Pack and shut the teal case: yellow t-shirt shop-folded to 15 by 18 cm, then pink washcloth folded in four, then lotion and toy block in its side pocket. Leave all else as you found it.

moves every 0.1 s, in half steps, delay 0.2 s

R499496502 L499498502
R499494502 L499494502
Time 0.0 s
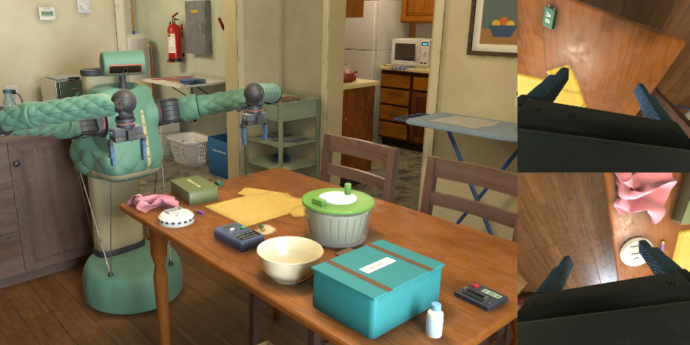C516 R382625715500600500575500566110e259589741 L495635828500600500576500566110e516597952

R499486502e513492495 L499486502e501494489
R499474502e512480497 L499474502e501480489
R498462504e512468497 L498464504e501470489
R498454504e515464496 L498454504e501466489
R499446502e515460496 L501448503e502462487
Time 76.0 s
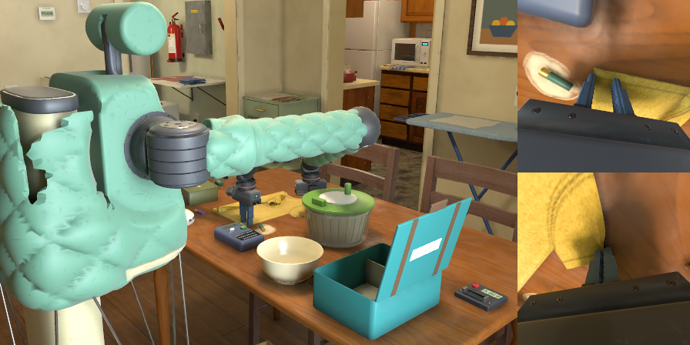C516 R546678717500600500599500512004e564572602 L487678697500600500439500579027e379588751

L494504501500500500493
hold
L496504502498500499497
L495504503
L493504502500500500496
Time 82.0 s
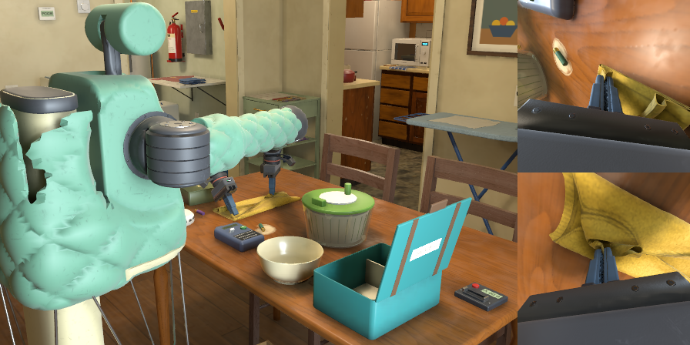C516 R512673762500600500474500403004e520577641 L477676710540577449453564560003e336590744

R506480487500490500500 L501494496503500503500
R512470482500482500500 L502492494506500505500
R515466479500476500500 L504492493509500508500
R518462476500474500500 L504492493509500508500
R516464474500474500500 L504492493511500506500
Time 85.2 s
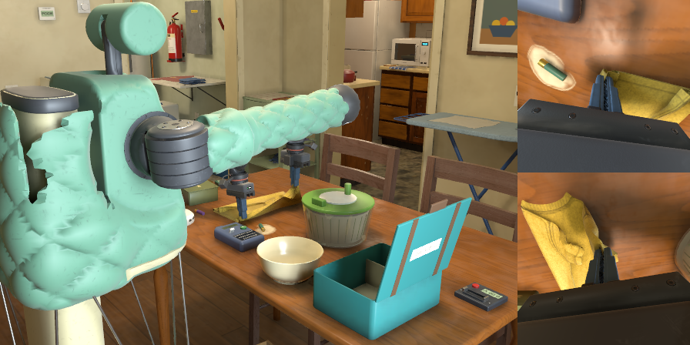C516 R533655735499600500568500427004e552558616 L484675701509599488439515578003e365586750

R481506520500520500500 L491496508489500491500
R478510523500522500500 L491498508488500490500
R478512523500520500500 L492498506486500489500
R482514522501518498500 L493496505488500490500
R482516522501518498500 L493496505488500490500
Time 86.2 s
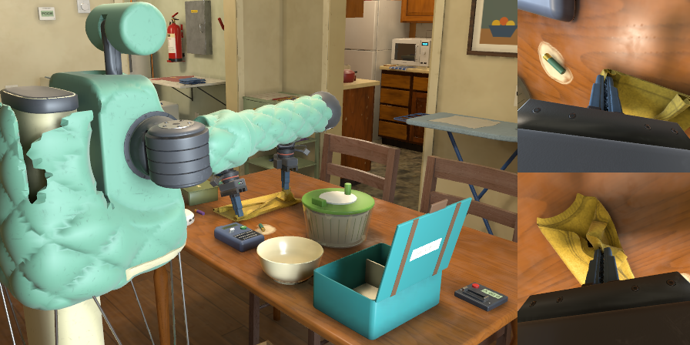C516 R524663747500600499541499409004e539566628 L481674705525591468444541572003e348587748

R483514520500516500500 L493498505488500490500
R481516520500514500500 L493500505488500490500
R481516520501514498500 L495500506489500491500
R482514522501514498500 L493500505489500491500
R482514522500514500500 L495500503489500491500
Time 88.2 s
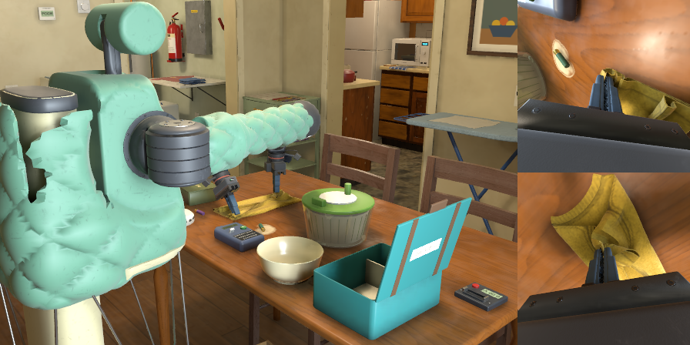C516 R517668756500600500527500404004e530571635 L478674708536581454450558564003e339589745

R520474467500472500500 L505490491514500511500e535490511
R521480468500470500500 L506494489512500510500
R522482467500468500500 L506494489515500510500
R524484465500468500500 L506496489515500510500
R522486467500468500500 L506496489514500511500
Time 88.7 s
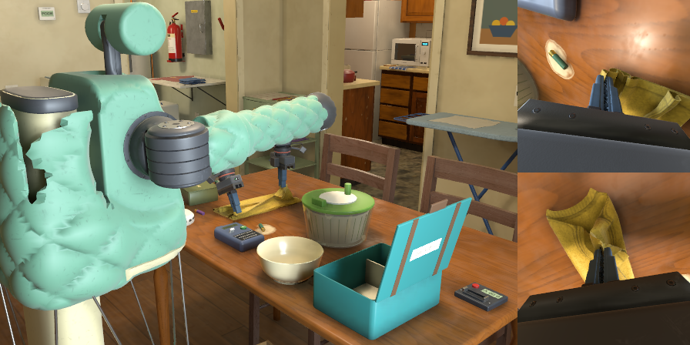C516 R523660748500600500554500416004e541564626 L480672706527590466445544571003e347586748

R522488467500468500500e513504490 L506496489514500511500
R522490467500466500500 L507494488514500511500
R522490467500468500500 L506496487514500511500
R520492467499468502500 L506498487514500511500
R521496468499468502500 L506498489514500509500
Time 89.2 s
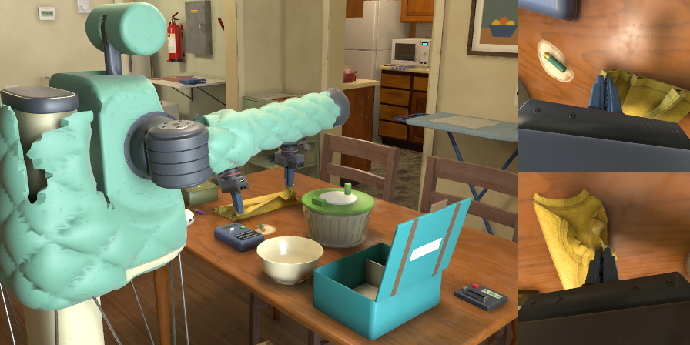C516 R529658740500600500576500435004e549561619 L482671704518596477441529575003e356585749

R520502467500468500500 L505496491514500509500
R521506468500468500500 L505498491511500509500
R520512470500468500500 L506500489511500509500
R520520470500468500500 L506504489511500509500
R520524470500466500500 L506504489511500509500
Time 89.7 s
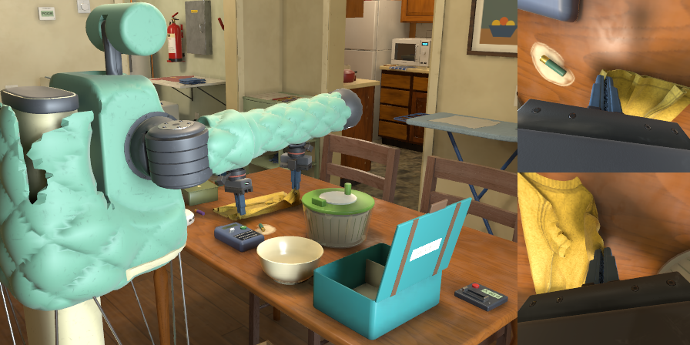C516 R535659732499600500592500460004e555562612 L483672702509599488439515578003e365585751

R520526470500466500500 L505504491509500508500
R521526468500468500500 L503504490511500506500
R518528468500470500500 L505504488511500506500
R521526468501472498500 L507504488508500506500
R522526467501476498500 L509504486e534504500
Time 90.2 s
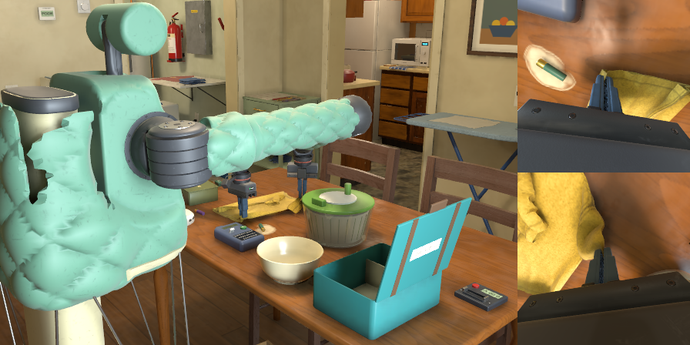C516 R540666724499600499599500489003e561566606 L485674700503600497438504579003e373585751

R524524465500482500500 L509506486502500501500e530504499
R521524468500484500500 L509506486
R517522473500486500500 L507506488
R513516477500490500500 L505504491
R510510482500492500500 L504502493
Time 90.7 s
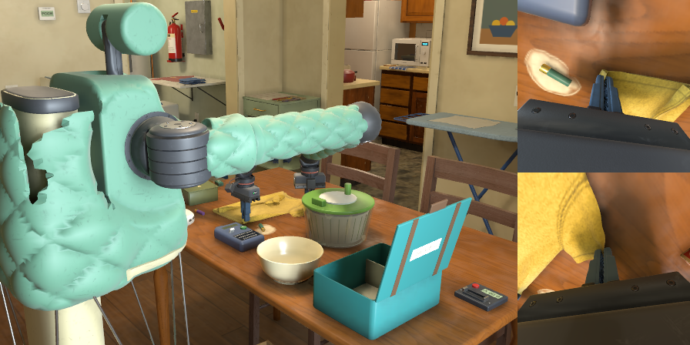C516 R546673717500600500600500506003e564568601 L487676697500600500438500579003e378586751

R505502491
hold
R500496497
hold
R498496499
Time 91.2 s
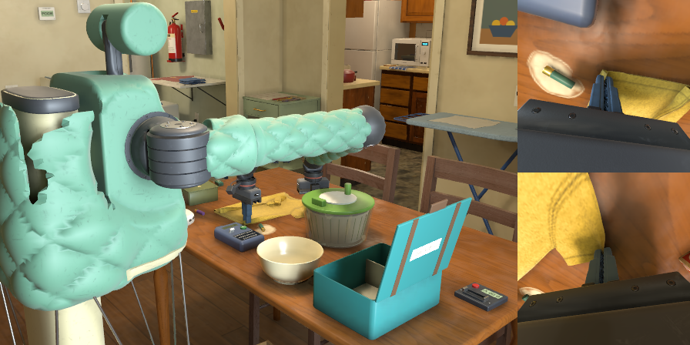C516 R548676714500600500599500512003e566570598 L488677696500600500438500579003e379586751

R495490503500506500500 L500496497
R491482508500512500500 L498494499
R487474515500518500500 L497490500
R483470520500522500500 L497488500
R481470523500524500500 L497488500
R482474522501524498500e476500532 L497490500
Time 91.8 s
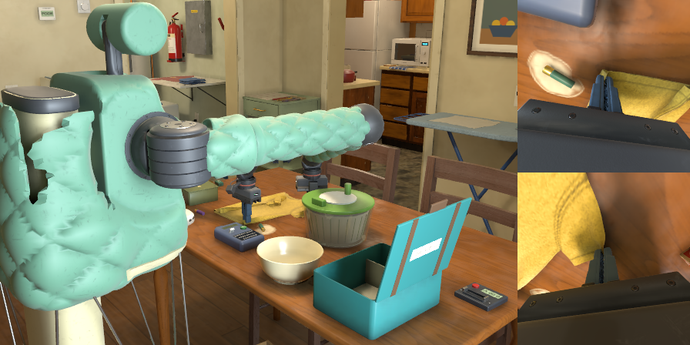C516 R546673717500600499600500502003e564568601 L487676696500600500438500579003e379586751

R482476522501526498500e475500534 L497492500498500499500
R479476522502528501500e475500534 L497492500497500497500
R482478522502530501500e475504534 L496492502495500496500
R482478522500530500500e475508531 L497490503495500496500
R481484520500530500500 L495494503494500495500
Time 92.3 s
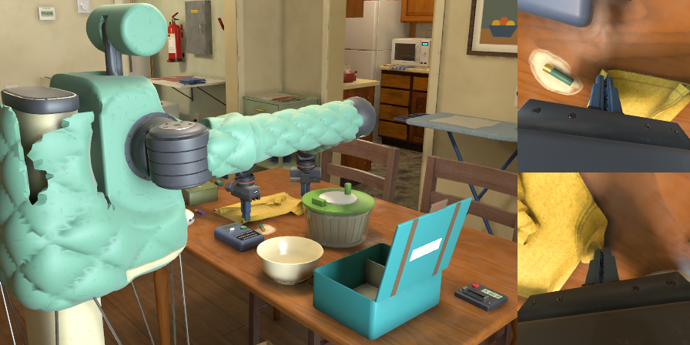C516 R541667723499600500598500479003e560564607 L487674697502600498438502579003e376585751

R483482520500530500500 L496490505494500495500
R481486520500530500500 L495494503495500496500
R482490522501530498500 L495494503495500496500
R482494522501530498500 L495496503494500495500
R481496523500530500500 L495496503491500492500
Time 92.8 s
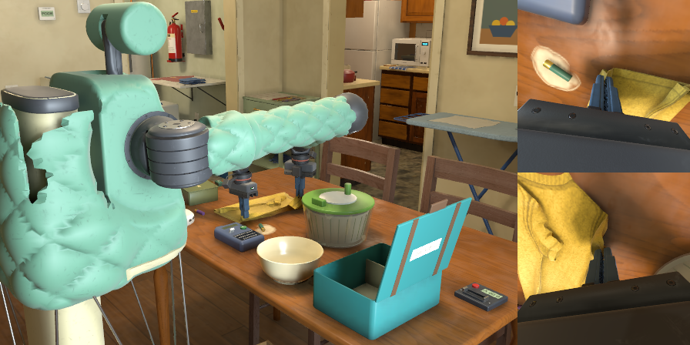C516 R536663730500600500588500453003e555563612 L486673699506600493439509578003e370585751

R478498523500530500500 L495496503491500492500
R478498523500530500500 L495496503491500492500
R480498525500530500500 L495496503491500492500
R480500525500530500500 L493496505491500492500
R478502526501530498500 L493496505491500492500
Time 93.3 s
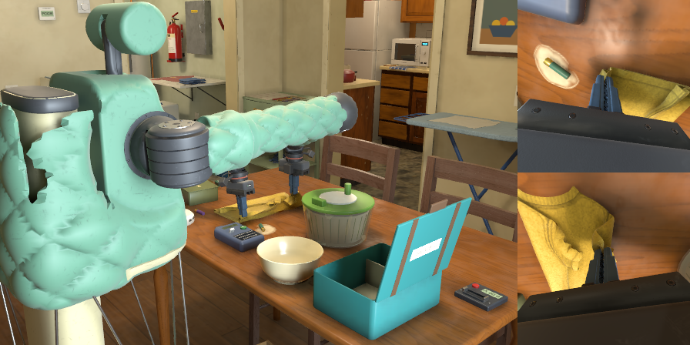C516 R531663737500600499572500431003e549564619 L484673700512598485440519577003e363586750

R478502523501530498500 L493498505489500491500
R478504526503530500500 L493498505489500491500
R478506526502530501500 L493498505489500491500
R477508528500530500500 L493500505488500490500
R476510527500530500500 L493502505488500490500
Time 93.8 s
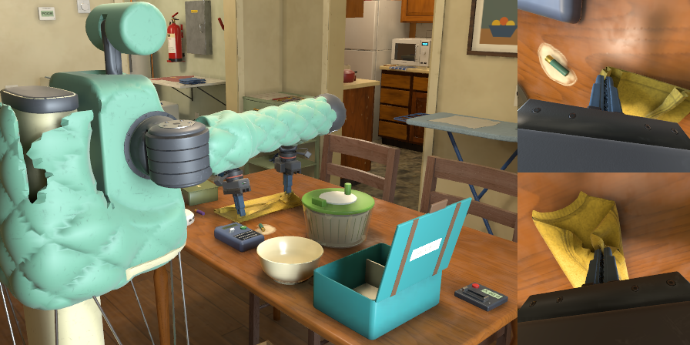C516 R526665744500600500550500414003e542567625 L483673702519595476441530575003e354587749

R476514526501530498500 L493502505488500490500
R480514525501528498500 L495502506488500490500
R481512523500526500500 L495502506489500491500
R483512520500524500500 L493502505489500491500
R487510515500518500500 L495500503492500494500
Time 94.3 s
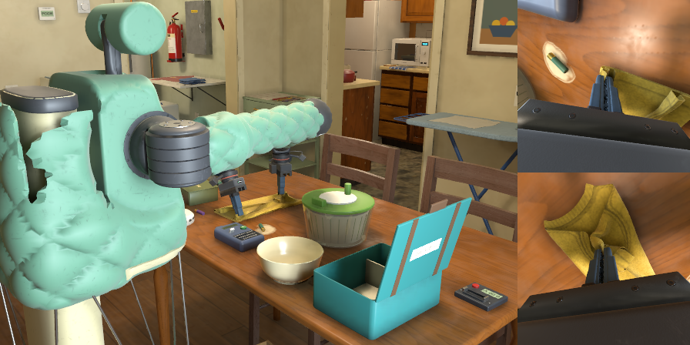C516 R520669752500600500526500403003e533571633 L481674705527590466445544571003e347588747

R491506508501512498500 L497500500494500495500
R496500502 L500498497
R498496499502502501500
hold
hold
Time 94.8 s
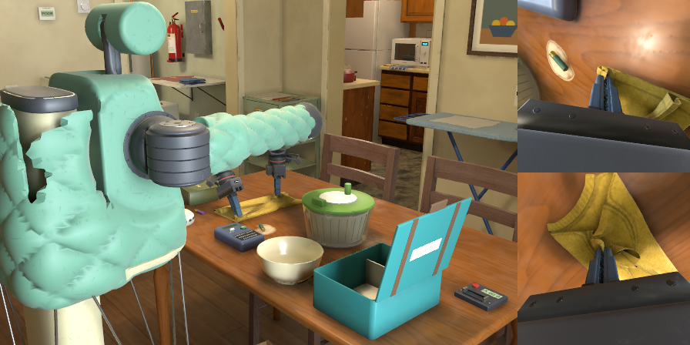C516 R517672755500600500514500401003e530574635 L480675706531586461447550568003e344589747

hold
hold
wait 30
R497500500500504500500 L498498499495500496500e502498501
R493502505500508500500 L496498502491500492500e494504498
R491502508501510498500 L495496503486500491500
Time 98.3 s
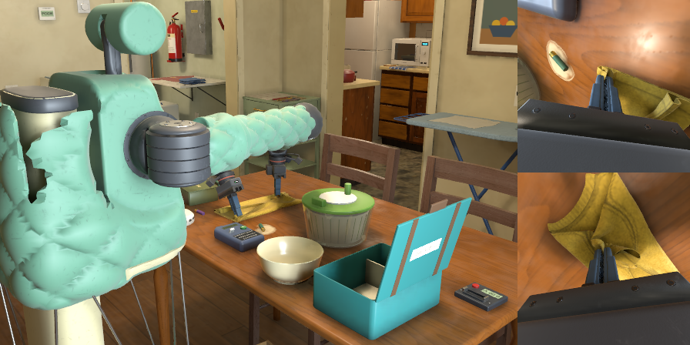C516 R517672755499600500514500401003e529574635 L480675706531586461447550568003e344588747

R492500509501510498500 L494496501486500491500
R494500508500510500500 L497496500488500490500
R493502505500510500500 L497498500488500490500
hold
R498498499
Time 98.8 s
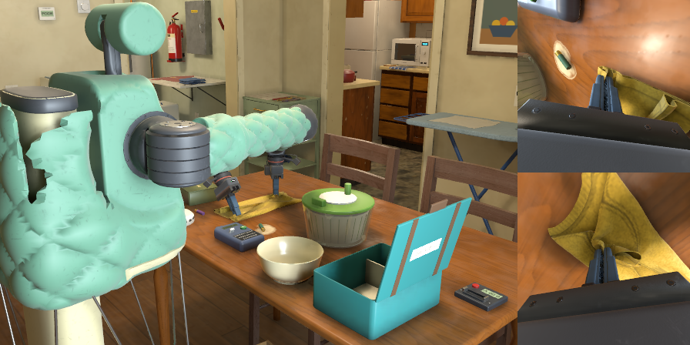C516 R516673758500600500506500400003e526576637 L479675707538579452451561562003e340589745

L500496497
hold
R500496497500500500511 L500496497500500500511
R499496494 L502494494
R499496492500500500523 L505490491500500500529
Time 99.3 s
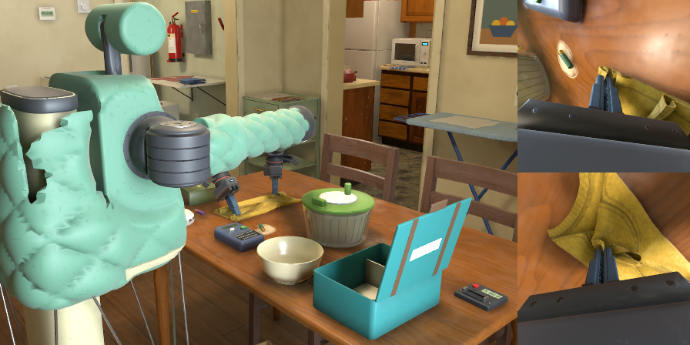C516 R515673759500600500504500400010e525576638 L479674707540577449453564560003e339590745

R500496487 L507486488
R500494484500500500513 L510484485501500498515
R500492484 L510484485
R500490487 L507486485
R501490493 L503490490
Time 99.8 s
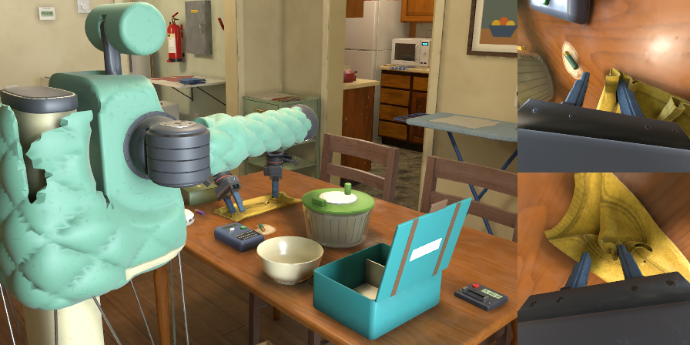C516 R515673756500600499504499400046e528575636 L481672705540577450453564561046e340590745

R499490494 L502492494
R500482497 L497486503
R500472500 L491478508
R499460502 L484468516
R498450499 L479458522
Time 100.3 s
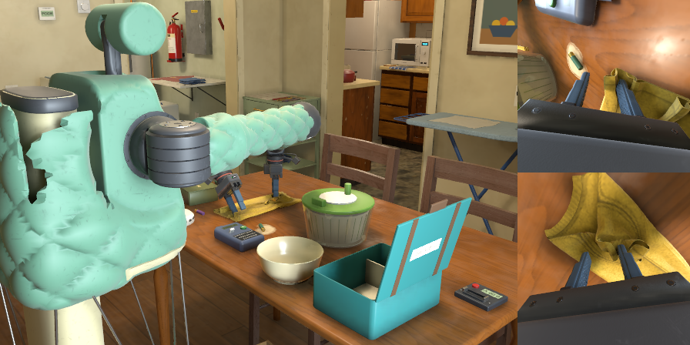C516 R515670756500600499504499400046e529573636 L481670704540577450453564560046e340589745

R500436487e499472502 L478436526e477474497
R499432476 L479420522
R498450477 L487436513
hold
R500496497 L500496500
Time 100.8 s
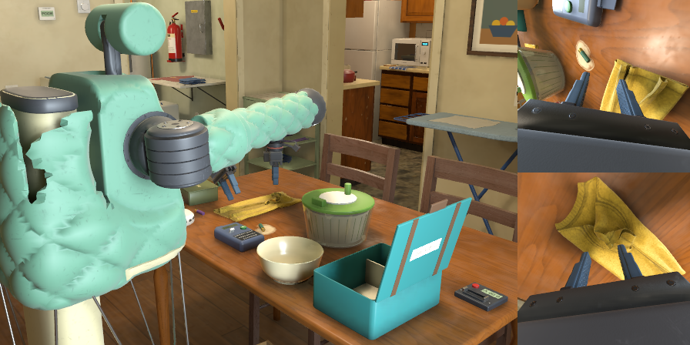C516 R515657754500600500504500400046e532563633 L476655710540577450453564560046e332583744

hold
hold
hold
R498492493 L499494494
L499496494
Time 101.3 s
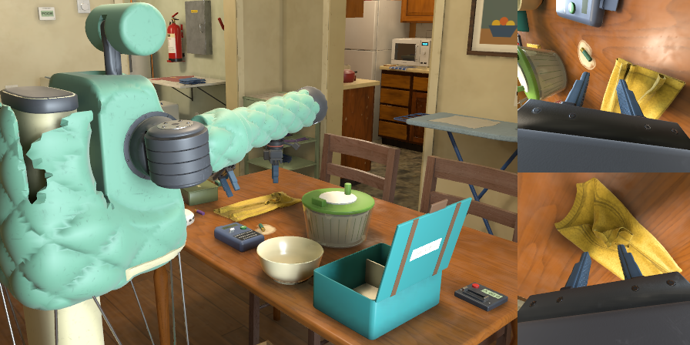C516 R515656753500600499504499400046e533561633 L476654711540577450453564560046e331582743

R499496494
L500498497
hold
hold
R498498496501494498500 L493496499503506500500
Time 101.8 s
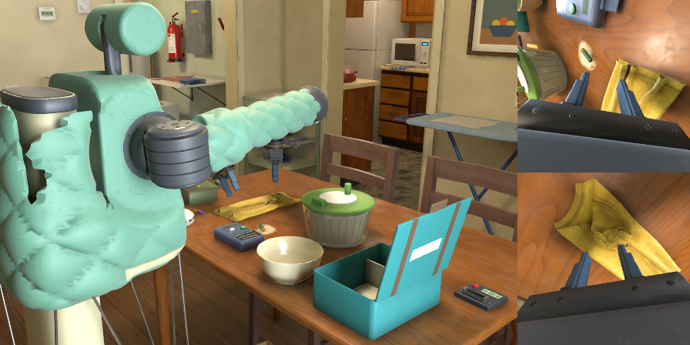C516 R515656753500600499504499400046e533561632 L476654711540577450453564560046e331582743

R498500496501488498497 L486498504508510499497
R497504495500480500500 L480498509514516499500
R495508496502472501500 L475500511518520497500
R495508496502470501500 L474500512518522497500
R497508495500470500496 L476500514520522498500
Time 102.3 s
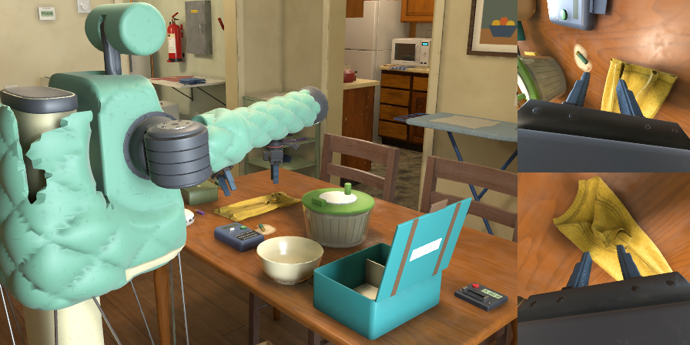C516 R514657753500600500518500402043e534562632 L472654713536580452461559570043e329582743

R497510495500470500500 L477500515520522498500
R498512496500470500500 L477502515520522498500
R498512496500470500500 L479502513521522497500
R498512496500470500496 L481500513519524495496
R498512496500472500500 L484500513518524497500
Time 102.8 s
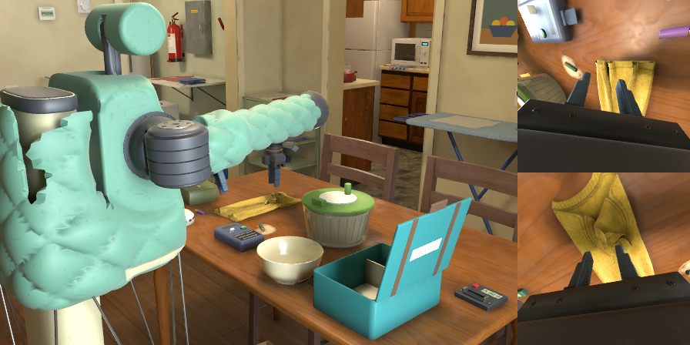C516 R514661752500600500544500410039e534566632 L466656717529587461478546586043e326580742

R498512496501476498500 L485500511520524498495
R500512497501484498500 L487500513518524500500
R500512497 L487502513516524500500
R500514497 L490502512514526499500e513494506
R500516497 L490502512514526499497e512498505
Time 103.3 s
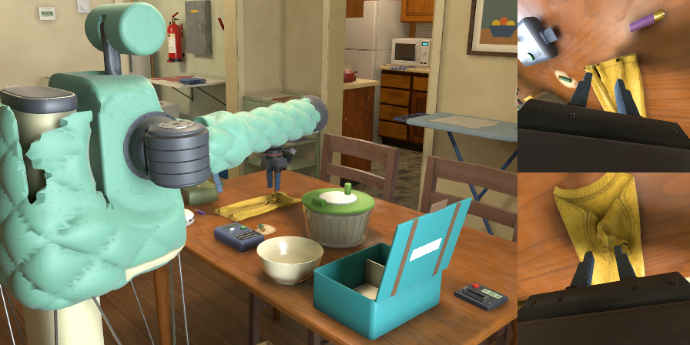C516 R514665752500600500559500419035e533569632 L462657721524592469500532595038e326580742

R501516496 L493502512516526500500e513502506
R498516496 L491504511516526500500
R500514497 L494502511514524499500
R500512497 L495500509511520499500
R500508497 L498500506510516500500
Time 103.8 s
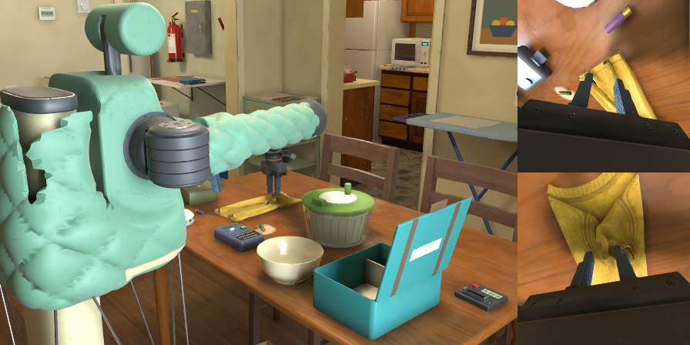C516 R514670752500600500559500419035e533572633 L460658725518595476522519595035e327579742

R498506496 L500500503507510501500
L500498500
L498498499500502500500
R500496497
hold
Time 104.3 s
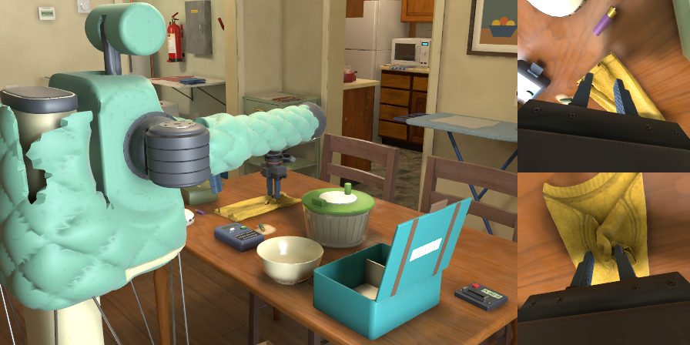C516 R513672752500600500559500419035e532573633 L460659726516597479530515594035e328579742

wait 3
R501498498
hold
L500496497
hold
hold
R500496497500500500495
hold
hold
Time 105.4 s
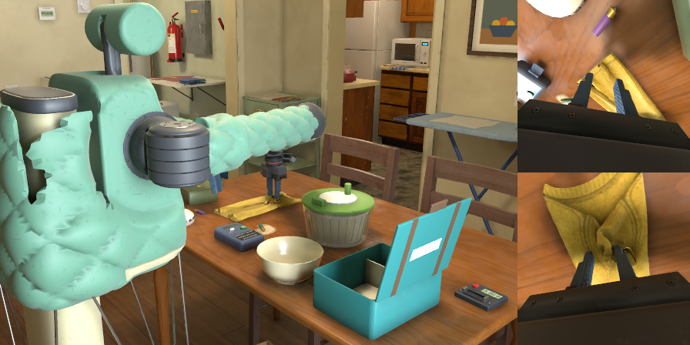C516 R514672752500600500559500419035e532574633 L460659726516596479531515594035e327579742

R500496497502500501495
hold
R501496496500500500495
hold
R498496496500500500495
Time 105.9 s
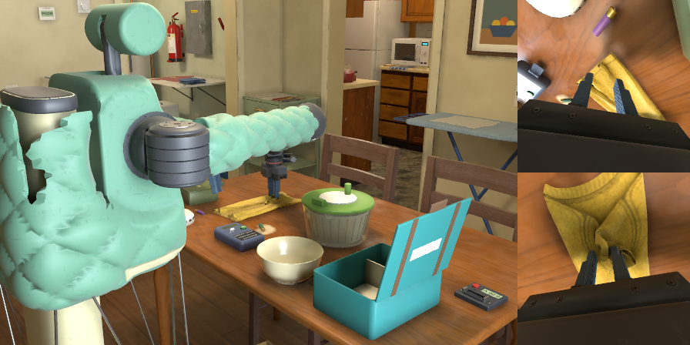C516 R514672752500600500559500419020e532574633 L460659726516596479531515594035e327579742

hold
R500496497500500500495
hold
R500496497500500500497
hold
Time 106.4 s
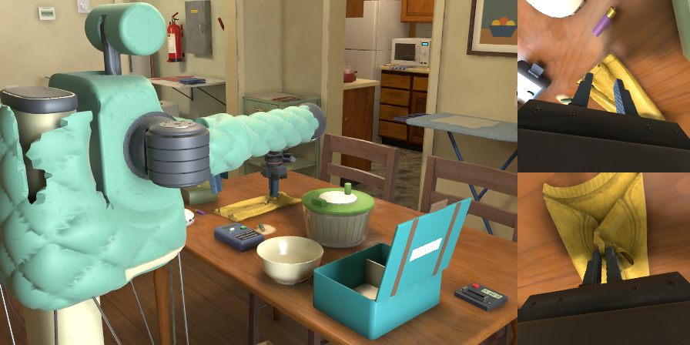C516 R514672752500600500559500419009e532574633 L460659726516596479531515594035e327579742

R500496497500500500497
hold
hold
R500496497501500498504
hold
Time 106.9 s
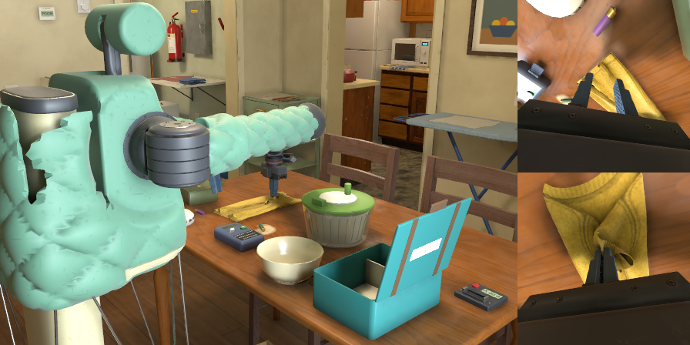C516 R514672752500600499559500419003e532574633 L460659726516596479531515594035e327579742

hold
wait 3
R498496499500506500500
R497494503500512500500
R498494509500520500500
R498494512500526500500
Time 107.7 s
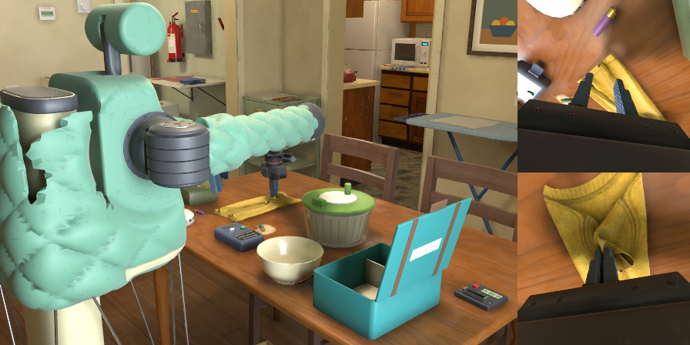C516 R514672753500600500555500417003e531574634 L460659726516596479531515594035e327579742

R497494513500528500500
R497494513500530500500
R497494510501530498500
R497496510501528498500
R495496512502528501500
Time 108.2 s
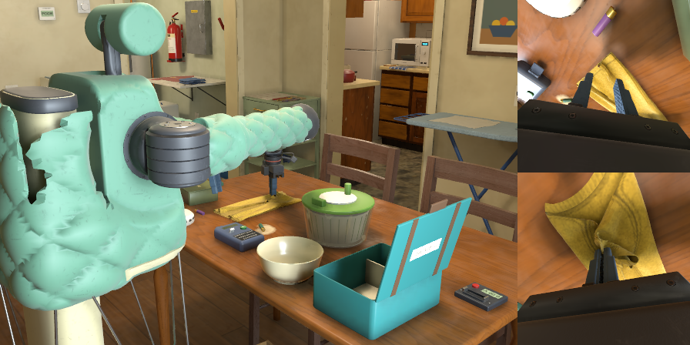C516 R513672757500600499533499406003e527575637 L460659727516596479531515594035e327579742

R495498512502528501500
R497498510500530500500
R495502509500530500500
R495504509501528498500
R494504511501526498500
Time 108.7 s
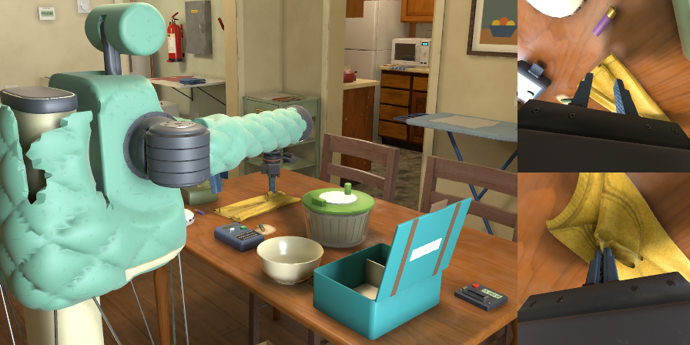C516 R512672761499600500506500400003e522577639 L460659727516596479531515594035e327579742

R495504509500526500500
R496504507500524500500
R497502503500518500500
R496500502501512498500
hold
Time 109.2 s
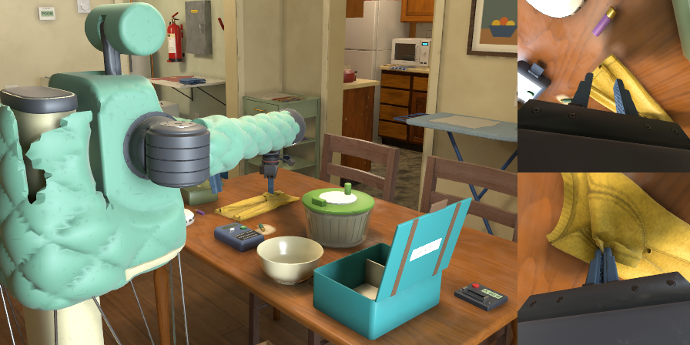C516 R511674764499600499485499401003e518579642 L460659727516596479531515594035e328579742

hold
R501496496
hold
R500496497500500500513
hold
R498492496500500500528
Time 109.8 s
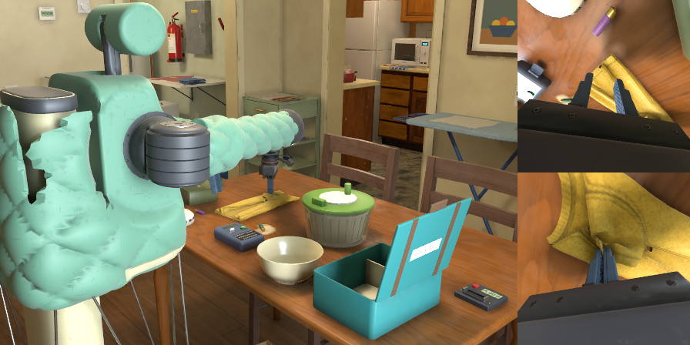C516 R511674764500600500483500401003e517580642 L460659726516596479531515594035e328579742

R499490494
R501488496
R501480496
R499468494
R499450489
